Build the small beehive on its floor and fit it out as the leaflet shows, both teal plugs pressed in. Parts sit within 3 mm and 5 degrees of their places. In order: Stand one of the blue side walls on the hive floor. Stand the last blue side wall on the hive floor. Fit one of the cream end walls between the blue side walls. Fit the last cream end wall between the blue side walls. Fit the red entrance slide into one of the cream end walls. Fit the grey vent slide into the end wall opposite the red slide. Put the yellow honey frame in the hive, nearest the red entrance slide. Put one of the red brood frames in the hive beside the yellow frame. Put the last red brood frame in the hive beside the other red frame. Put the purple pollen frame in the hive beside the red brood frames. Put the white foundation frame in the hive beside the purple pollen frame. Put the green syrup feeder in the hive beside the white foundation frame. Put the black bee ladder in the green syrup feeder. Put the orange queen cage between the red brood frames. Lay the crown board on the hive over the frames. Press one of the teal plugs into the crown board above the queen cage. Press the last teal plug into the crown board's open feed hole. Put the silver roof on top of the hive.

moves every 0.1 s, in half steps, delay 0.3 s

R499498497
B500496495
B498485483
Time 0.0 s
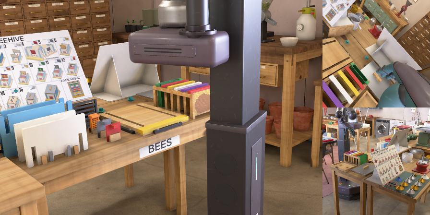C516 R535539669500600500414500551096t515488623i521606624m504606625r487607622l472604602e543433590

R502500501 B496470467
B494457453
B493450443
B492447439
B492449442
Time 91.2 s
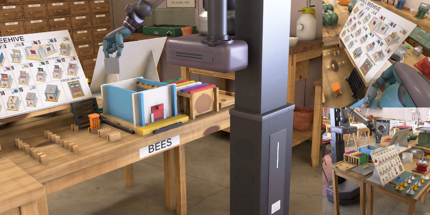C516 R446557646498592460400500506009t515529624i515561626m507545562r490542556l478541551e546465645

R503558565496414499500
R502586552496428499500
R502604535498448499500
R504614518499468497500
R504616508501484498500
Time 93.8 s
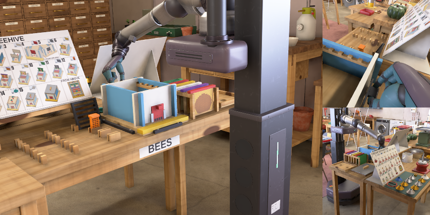C516 R447592663528591469425500434009t515529624i515561626m507545562r490542556l478541551e514510649

R507526494510500508500
R507528494509500510500
R506530496
R503530497
R501520498
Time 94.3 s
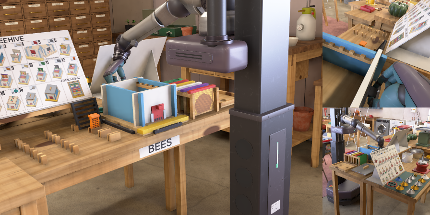C516 R448597662525593473425500434009t515529624i515561626m507545562r490542556l478541551e517510650

R501510498502500501500
hold
hold
hold
R501496498t502512497i502488497r500501500
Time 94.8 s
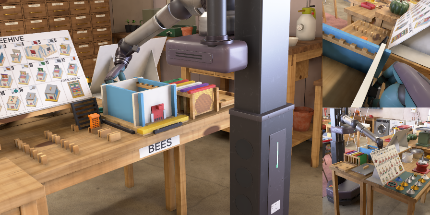C516 R448601662523594474425500434009t515529624i515561626m507545562r490542556l478541551e518512650

R501494498t501504499i501496499
Rt500499500i500501500r500499500
Rt500497500i500503500r500499500
Rt499495500i499504500
R503496499t500488500i500514499m500499505r500500503l500500503
R503482499t500493500i500511499m500499504r500499504l500499503
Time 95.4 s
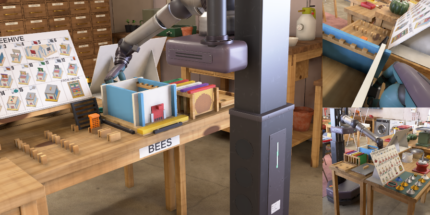C516 R448601662523594474425500434011t515528625i515562626m507545562r490542556l478541551e518511651

R503466499m499499508r500499507l501498506
R500458500i500501500m499499507e511482504
R501462498t500501500m500500506r499499504l500500503e511484504
R501476498r499500502l500500502e506492502
R503486499r500500502
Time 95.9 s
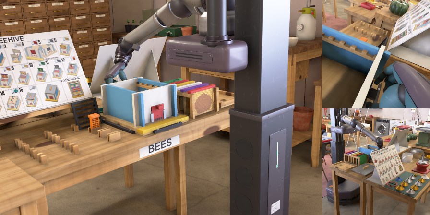C516 R448597662523594474425500434025t515519625i515575625m506543569r491541562l479540556e519508651

Rm500500501
Rl500500501
hold
hold
Rt500499500i500501500m500500501
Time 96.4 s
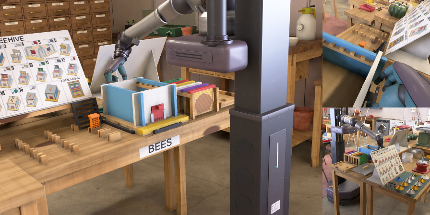C516 R448593662523594474425500434025t515519625i515575625m507543574r490540566l478539560e520507652

Rt500492501i501509502m499501512
Rt500481501i504517501m498513533
Rt500474499i505525499m499544546
Rt500477497i506521497m501557535
Ri505513497m502545515
Rm501524502
hold
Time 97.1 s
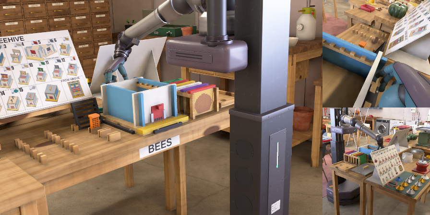C516 R448594662523594474425500434083t515494624i521601626m505583624r490540566l478539560e520507652

Rm500503499
hold
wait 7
R501470498t500508501i500494501m500495500
R503438499t500517501i500483501m500487500
R515406501502508501500t500516501m500487500
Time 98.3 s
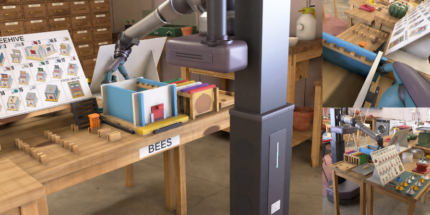C516 R448594662523594474425500434096t515488623i524606624m506606625r490540566l478539560e520507652

R533396504503520503500t500514500i500487500m500488500
R559416507507538505500t500514500i500487500m500488500
R582450509511552506500t500514500i500487500m500488500
R597480508512562507500t500513500i500488500m500488500
R602496508512566507500t500509500i500490500m500488500
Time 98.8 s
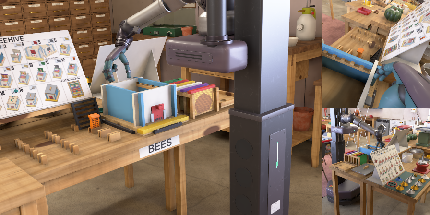C516 R452578663519595474419501441060t515510624i524584625m506588625r490540566l478539560e531493653

R602502508513566505500t500501500i500496500m500490500
R600504507513566505500t500501500i500497500m500495500
R600504507514566503500i500499500m501500500
R600504507515566501500t500506499i500497499m500499499r500500499l501500499
R600504507515566499500t500501500i500499500m500499500r499500500l501500500
